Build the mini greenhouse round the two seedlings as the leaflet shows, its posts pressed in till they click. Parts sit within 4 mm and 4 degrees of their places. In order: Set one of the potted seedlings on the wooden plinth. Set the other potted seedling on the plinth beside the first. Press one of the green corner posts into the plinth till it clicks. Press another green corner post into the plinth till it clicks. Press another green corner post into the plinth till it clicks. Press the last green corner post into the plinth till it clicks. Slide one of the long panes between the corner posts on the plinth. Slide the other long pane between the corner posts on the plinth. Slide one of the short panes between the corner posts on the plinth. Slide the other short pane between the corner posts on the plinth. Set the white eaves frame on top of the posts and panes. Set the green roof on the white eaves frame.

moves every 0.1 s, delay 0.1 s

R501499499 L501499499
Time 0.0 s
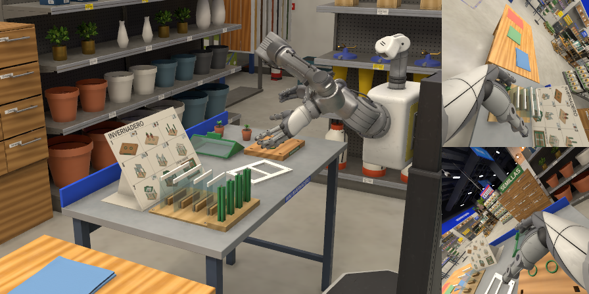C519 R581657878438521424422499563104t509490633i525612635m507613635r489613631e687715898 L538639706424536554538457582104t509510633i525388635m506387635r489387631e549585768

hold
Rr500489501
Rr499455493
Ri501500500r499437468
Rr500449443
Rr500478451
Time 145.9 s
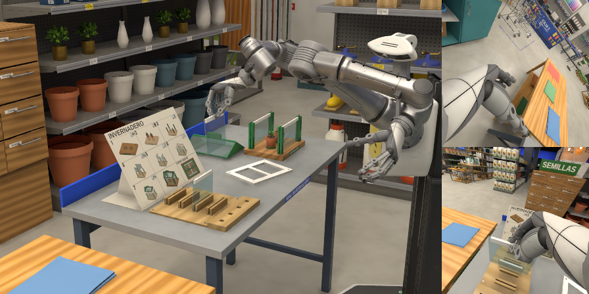C519 R497628711472589464414493550000t518545631i524560634m506560633r489546560e564595798 L591630612407536504487457589104t509510633i525388635m506387635r489387631e567578671

R501479501t504544468e499483498 L501480501e497483503
R501479501t504544469e499482497 L501479501e497482502
R502479501t504544469e499481498 L502479501e498481502
R502478501t504544469e499481498 L502479501e498482503
R502479501t504544469e499482498 L502479501e497483503
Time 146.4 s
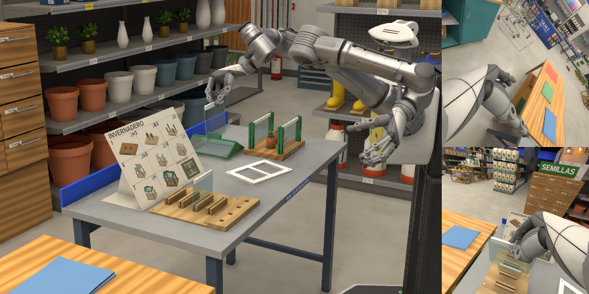C519 R497616711472589464414493550000t518545631i524560634m506560633r489546560e564581798 L591618612407536503487457589104t509510633i525388635m506387635r489387631e568565671

R501479502t504544469e499482498 L501478501e497483504
R501479502t504544469e499482498 L501479501e498482504
R501479501t504544469e499482498 L501480502e498482503
R502478501t504544469e499481498 L502479502e497482502
R502478501t504544469e499481498 L502478501e497482502
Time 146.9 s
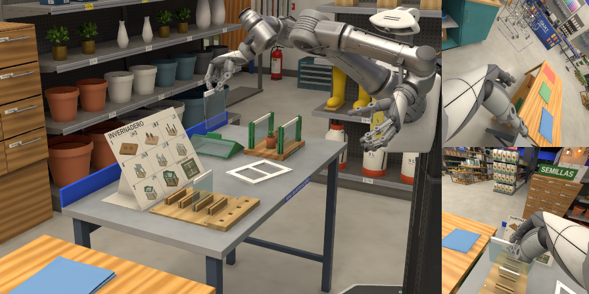C519 R496605711472589464414493550000t518545631i524560634m506560633r489546560e564570798 L591607612407536503487457589104t509510633i525388635m506387635r489387631e567554671

R502480501t504544469e499482498 L502480501e498482501
R502484502t504544469e498483498 L502484501e497483499
R501488502t504544469e498488498 L502488501e497488500
R501492501t504544469e499494498 L501492501e497494502
R501495501t504544469
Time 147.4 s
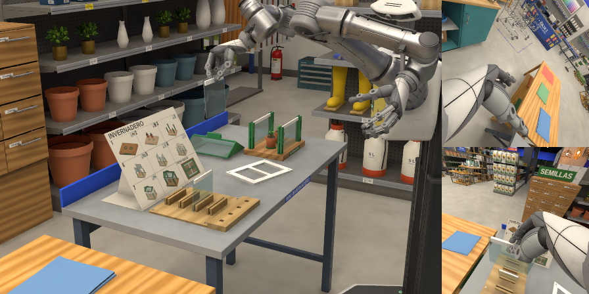C519 R497598711472589464414492550000t518545631i524560634m506560633r489546560e564563798 L591600612407536503487457589104t509510633i525388635m506387635r489387631e567546670

Rt504544469
Rt504544469
Rt504544469
Rt504544469
R502499502t504544469 L502498501
R504500506500502501500t504544469
R506501512500503501500t503544469
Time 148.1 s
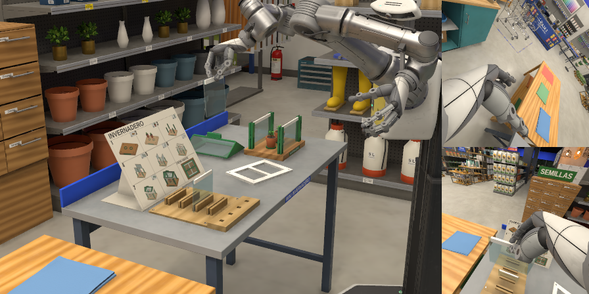C519 R496598711472589464414493550000t518545631i524560634m506560633r489546560e564562798 L591600612407536504487457589104t509510633i525388635m506387635r489387631e567545670

R512502522501505500500t503544469
R517504533501507500500t503544469
R520505542501509501500t503544469
R522507547501511500500t503544470
R523509548501512500500t503544470
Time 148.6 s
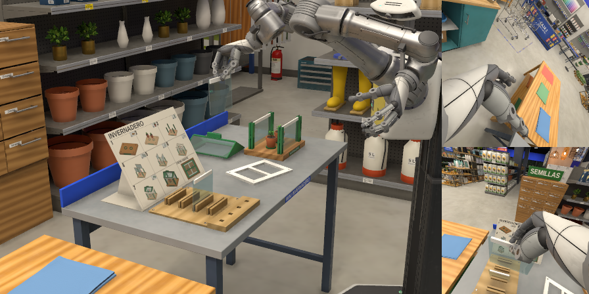C519 R503600724466589468420490559000t518545631i524560634m506560633r489546560e565560809 L591600612407536504487457589104t509510633i525388635m506387635r489387631e567545670

R523509548501512500500t503544470
R523509549501512500500t503544470
R524509550501512500500t503544470
R524509550502512500500t503544470
R523508549502512500500t503544470e513492527
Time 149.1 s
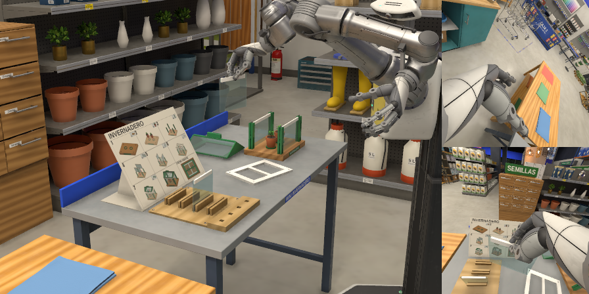C519 R514605751459588477435489575000t518545631i524560634m506560633r489546560e569558827 L591600612407536504487457589104t509510633i525388635m506387635r489387631e567545670

R523509549501512500500t503544470e518484525
R524509549501512500500t503544470m498477484e521481524
R524509549502512500500t503544470e523480521
R523509549502512500500t503544470e521487522
R523509549501513500500t503544470e520491523
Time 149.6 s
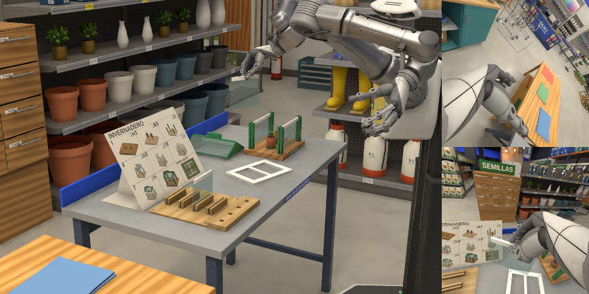C519 R527611780453587489454486588000t518545631i524560634m507560633r489546560e582549844 L591600612407536504487457589104t509510633i525388635m506387635r489387631e567545670

R523509550501513500500t503544470e520491522
R523510550501512500500t503544470e520496524
R523510549501512500500t503544470e520498524 L502499501
R523510548501512500500t503543470e521497521
R523510548501512501500t503543470e522500523
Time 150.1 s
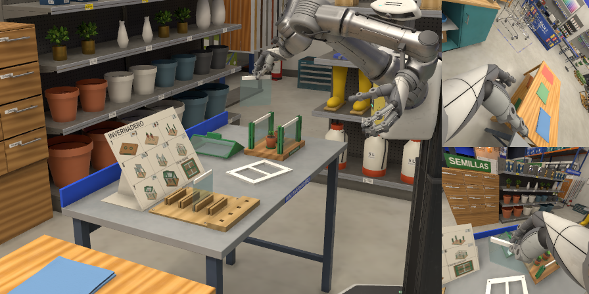C519 R538617804451587499473485595000t518545631i524560634m507560633r489546560e591546855 L591600612407536504487457589104t509510633i525388635m506387635r489387631e567545670

R523510548502512501500t503543470
R522511549502513500500t503543470
R522511549501513500500t503543470e525504523
R522511549501512500500t502543470e528502522
R523511548501512501500t502543470e528508524
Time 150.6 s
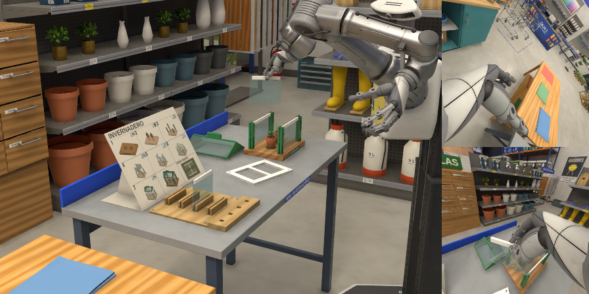C519 R551623833450586513496484599000t518545631i524560634m507560633r489546560e608549871 L591600612407536504487457590104t509510633i525388635m506387635r489387631e567545670

R523511548501513501500t502543471
R522512547501513501500t502543471
R522513548502512500500t502543471
R522513548502512500500t502543471
R522513547501512501500t502543471
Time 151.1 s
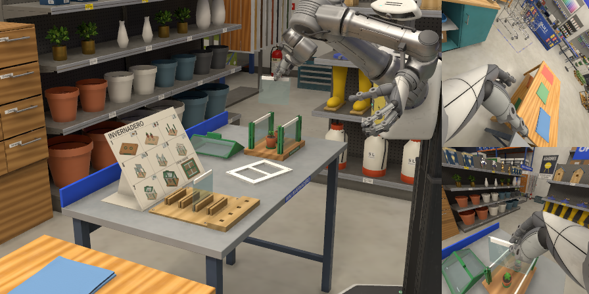C519 R563630859453585525518482597000t518545631i524560634m507560633r489546560e626558886 L591599613407536504487457590104t509510633i525388635m506387635r489387631e567545670

R522514546501512501500t502543471
R522515546501512501500t502543471
R520518544502512501500t502543471
R518520541502511501500t502543471
R514520531501509501500t502543471
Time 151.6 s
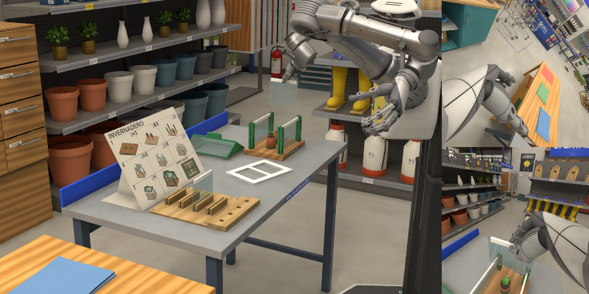C519 R573638882458584534537482591000t518545631i524560634m507560633r489546560e641567893 L592599613407536504487457590104t509510633i525388635m506387635r489387631e567545670

R511518522501507501500t502543471
R507513512501504500500t502543471
R504507505500502500500t502543471
R502502501t502543471
Rt502543471
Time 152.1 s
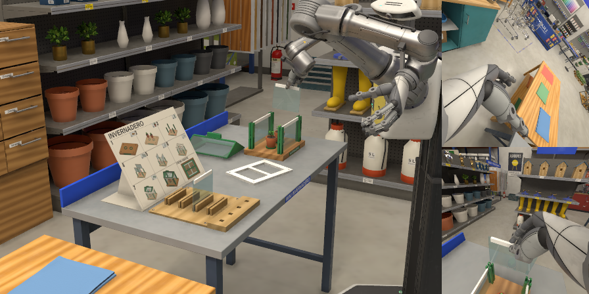C519 R578647893461583539547481586000t518545631i524560634m507560633r489546560e645571894 L591599613407536503487457590104t509510633i525388635m506387635r489387631e567545670

Rt502543471
Rt502543471
Rt502543471
Rt502543471
Rt502543471
Rt502543471
R501499498t502543471
R501499497t502543471
Rt502543471
Rt502543471
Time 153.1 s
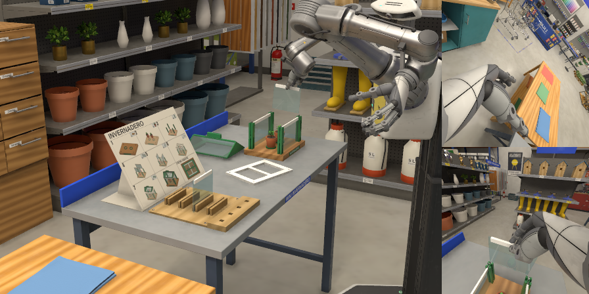C519 R578648893461583539547481586000t518545631i524560634m507560633r489546560e645571894 L591599613407536503487457590104t509510633i525388635m506387635r489387631e567545670

Rt501543471
Rt501543471
R501499500500502501500t501543471
R500501500497504502500t501543471
R499502500496505501500t501543471
R500503500t501543471
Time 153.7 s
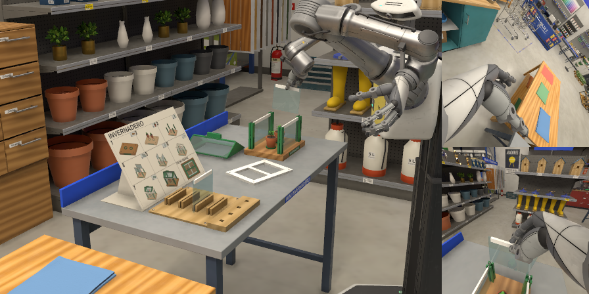C519 R578648893461584538551484585000t518545631i524560634m507560633r489546560e645571894 L591599613407536503487457590104t509510633i525388635m506387635r489387631e567545670

R501504499t501543471
R501504499t501543471
R501503499t501543471
R502503499t501543471
R502502499t501543471
